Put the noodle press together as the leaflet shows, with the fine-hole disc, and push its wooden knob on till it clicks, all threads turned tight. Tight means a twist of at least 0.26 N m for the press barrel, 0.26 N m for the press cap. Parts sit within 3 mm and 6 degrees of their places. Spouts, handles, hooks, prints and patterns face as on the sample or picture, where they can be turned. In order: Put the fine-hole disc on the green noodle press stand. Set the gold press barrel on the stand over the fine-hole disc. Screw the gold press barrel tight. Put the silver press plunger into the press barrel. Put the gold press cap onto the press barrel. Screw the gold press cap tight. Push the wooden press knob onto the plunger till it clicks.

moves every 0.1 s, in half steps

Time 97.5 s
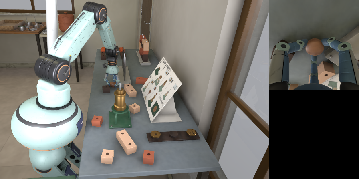C529 R467680587500600500595500531038t500475645i525514646m476514646e451549534

R501480498
R499454496
R502428482
R506412464
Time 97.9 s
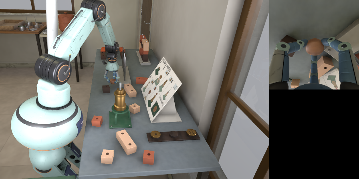C529 R468671585500600501595500531038t500475645i525514646m476514646e450543530

R512408443
R517412423
R520424407497498501500
R520434401
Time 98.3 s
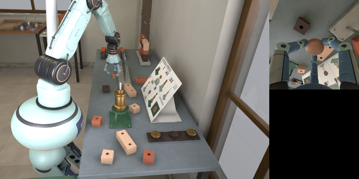C529 R471652570500600501595500532038t500475645i525514646m476514646e447527513

R522442395
R522448391
R522452389t500529484i461480473m538479473
R524452390
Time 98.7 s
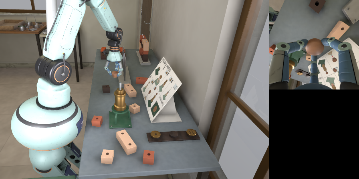C529 R475640546500600501595500532038t500475645i525514646m476514646e443516493

R523454392
R522452391498498499500
R522452389
R522452389
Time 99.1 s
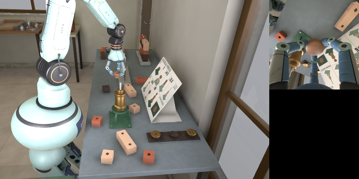C529 R480629523500600501594499533038t500475645i524514646m476514646e434509475

R524452390
R523452392496500501500
R521456397
R519462409
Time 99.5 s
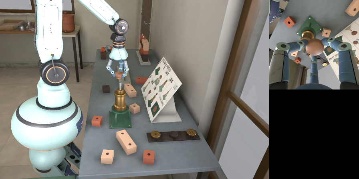C529 R485619500500600501594500534038t500475645i524514646m476514646e422507465

R514472431
R510480455t500528485i461479472m539480473
R505490479
hold
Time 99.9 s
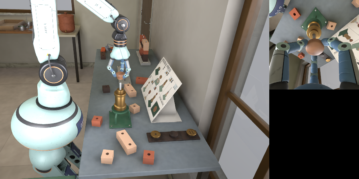C529 R487615489500600501594500533038t500475645i525514646m476514646e417507464

R503500499
hold
R500502500
R500510500
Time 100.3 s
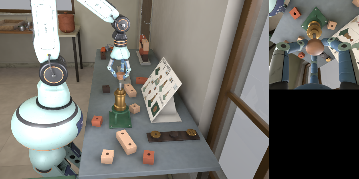C529 R487615489500600500594500533038t500475645i525514646m476514646e417507464

R500518500
R500518500
R502516501
R500516500
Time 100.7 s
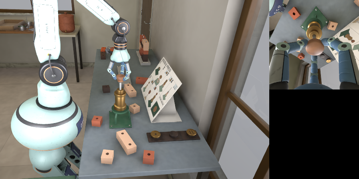C529 R487618489500600500594500533038t500475645i525514646m476514646e419507465

R500514500
R498514499
R496514499
R498510499
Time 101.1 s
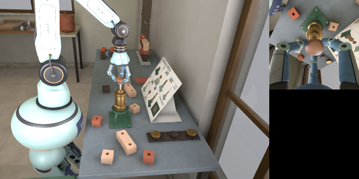C529 R487622489500600500594500533038t500475645i525514646m476514646e421507465

hold
hold
hold
R500502500
R500506500
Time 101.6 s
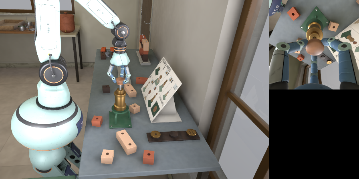C529 R487623489500600500594500533038t500475645i525514646m476514646e421507466

R500510500
R500510500
R500510500
R500512500
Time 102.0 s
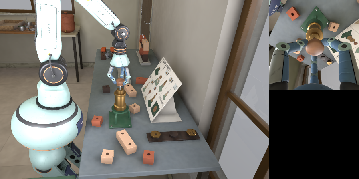C529 R487624489500600500594500533038t500475645i524514645m476514646e423507466

R500514500
R500518500
R500522500t500529484i463478474m537478473
R500526500
R500530500
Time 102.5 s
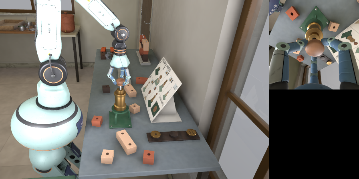C529 R487625489501600500594499533037t500475644i525512645m476513645e423507466

R498530499
R500522500t500524487i466484477m534481476
R500508500t500511495i479493488m521491488
R498504499t500505499i485497494m515495494
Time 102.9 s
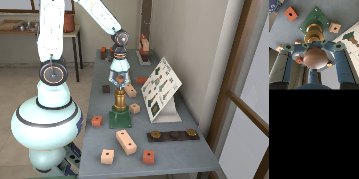C529 R487630489500600500594500533004t500491640i511502639m490503639e427508467

Rt500500501i491500498m509499498
R500498500500498500500t500495502i497505501m502503501
Rt500489505i505509504m495507504
Rt500485506i510511505m489509505
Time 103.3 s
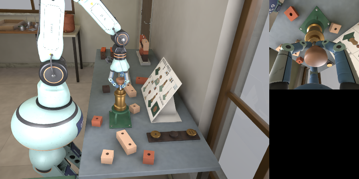C529 R487630489500600500594500534016t500484644i514508643m486508644e427508467

R500484500t500490504i508507504m491506504
R500456500t500494502i508505503m492504503
R500454500t500498500
hold
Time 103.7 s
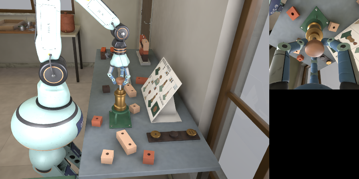C529 R487623489500600500594500534040t500473647i525515648m475514648e422507466

R500496500m500499499
Ri499498499m502499498
R500500500t500502499i497498499m503498498
Ri496497499m504498499
Rt500503499i495497499m505497499
Ri494496498m506497498
hold
Rt500504499i493496498m507497498
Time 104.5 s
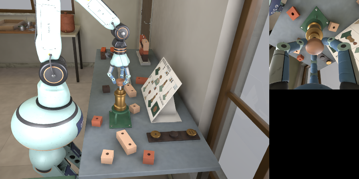C529 R487623489500600500594500534041t500473647i526514648m475514647e422507466

Ri492496497m507497498
Rt500505499m508496498
Ri491495497
Ri490495496m509496497
Rt500506498m510496497
Ri489494496
Ri488494496m511495497
Rt500507498m511495496
Ri487494495m512495496
Ri486494495
Rt500507497m513495495
Rt500508497i485493494
Rm514494495
Ri484492494
Rt500508497m515494494
Ri483492493
Rt500509497i482492493m516493494
Ri482491493
Ri481491492m517493493
hold
Rt500510497i480491492m518493493
hold
Ri479490491
Rm519492492
Ri478490491
Rt500511496i478490490
Ri477489490m520492491
Rm521492491
Ri476489489m521491491
Rt500512496
Rm522491491
Ri475488488m522491490
Rm523491490
Ri474488488
Rt500513495i474488487
Rm524490489
Ri473487487
hold
Ri472487486m525490488
Rt500514495m526490488
hold
Ri471487485
Rm527489488
Rm527489487
Rt500515495i470486484
Rm528489487
Rt500515494m528489486
Ri469486483
Ri469485483m529488486
hold
Rt500515494i468485482m530488485
R500496500
hold
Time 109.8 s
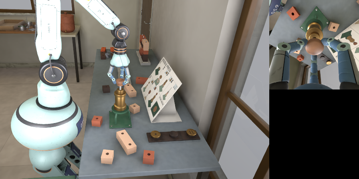C529 R487623489500600500594500534039t500474647i524514647m476514647e422507466

R500494500i467484481m531488484
R500494500t500516494
R500494500m531487484
Rt500516493i466484480m532487483
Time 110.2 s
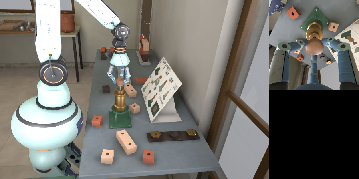C529 R487623489500600500594500534039t500474647i524514647m476514647e422507466

hold
hold
Ri465483479
Rm533486482
Rt500517493
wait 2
R500500500m534486481
R500504500
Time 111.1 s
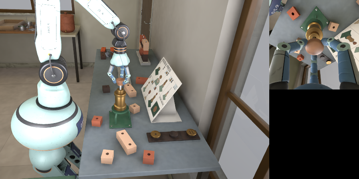C529 R487623489500600500594500534038t500474647i524514647m476514647e422507466

R500504500
R500502500t500518493
Rm535485480
hold
R500500500
Rt500518492
Rt500515493i467485480m533487481
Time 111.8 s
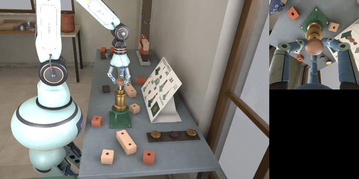C529 R487624489500600500594500534038t500474647i525514647m476514647e422507466

Rt500503495i476491485m524493485
R500498500t500500495i478492486m522494486
R500498500500498500500t500499496i480495487m519496487
Rt500498498i482497490m517497490
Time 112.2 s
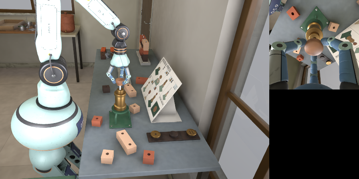C529 R487624489500600500594500535040t500470643i525512644m476513643e422507466

Rt500497500i483499492m515499493
R500496500500498500500t500496501i485500493m513500494
Rt500495502i487502495m512501496
R500494500t500494503i489503497m510502497
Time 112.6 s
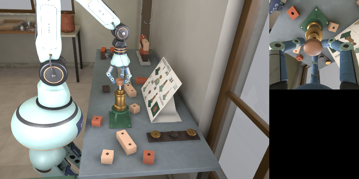C529 R487623489500600500593500536043t500465644i522516642m479517642e422507466

R498482499t500494503i493502499m506500499
R496466499i497501500m503501500
R496446499i501500501m500502501
R498430499i512501504m489502504
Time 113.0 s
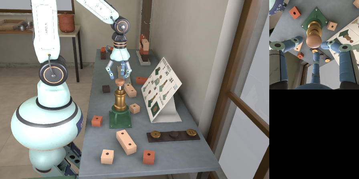C529 R487614489501600500593499536045t500460647i518518642m482519642e417507464

R500424500i516502505m485501505
R500428500501500498500i514502504m486501504
R500440500
R498456499501500498500m496501500
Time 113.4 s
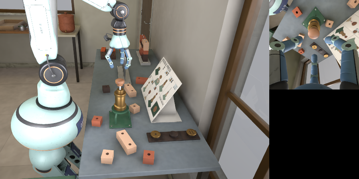C529 R487600489502600501593498536062t500460647i533520647m467520647e409507461

R500476500
hold
hold
hold
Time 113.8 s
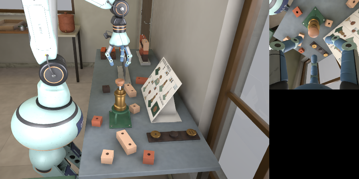C529 R487598489502600501593498536063t500460647i534520647m466520647e408507461

R500500500
hold
hold
hold
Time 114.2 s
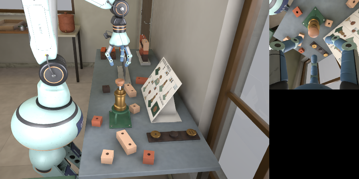C529 R487598489502600501593498536063t500460647i534520647m466520647e408507461

hold
hold
hold
hold
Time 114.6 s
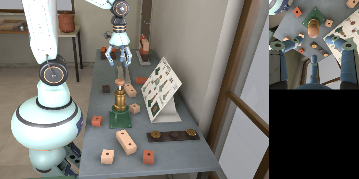C529 R487598489502600501593498536063t500460647i534520647m466520647e408507461

done
